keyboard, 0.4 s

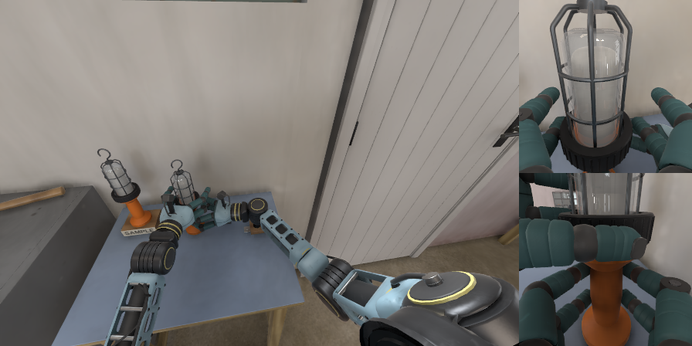R -223 506 433, -100 7 2, 2 1 100, 26, tips 19 -20 130, 19 22 131, -19 22 130, -19 -20 131. L -217 427 441, 4 11 99, 100 0 -5, 98, tips 19 57 131, 19 -57 131, -19 -52 130, -19 39 131. Base. Camera 580, 0 61 79, 100 0 0

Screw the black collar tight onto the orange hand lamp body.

R> x15 L> a27 f1 s4 x1 middle 0 3 0
